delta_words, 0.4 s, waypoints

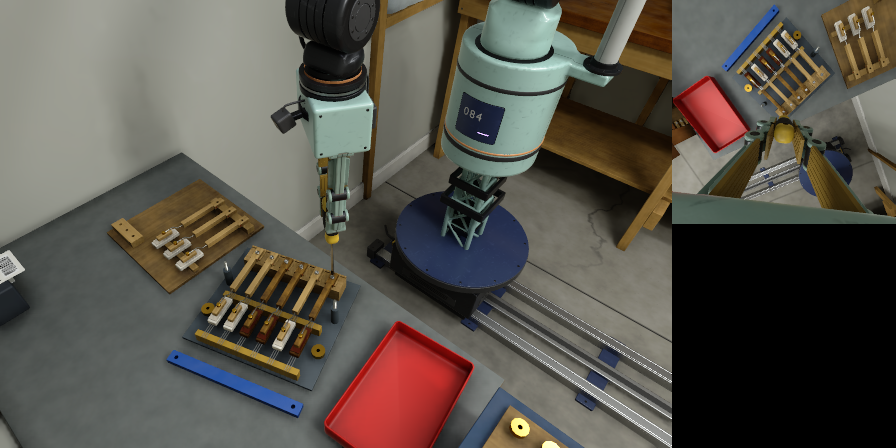R -1 552 566, 0 100 0, -26 0 97, 31. Base. Camera 785, 1 72 70, 100 -1 0

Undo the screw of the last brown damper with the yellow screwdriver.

R up 1 cw 37 close 9 B500500500
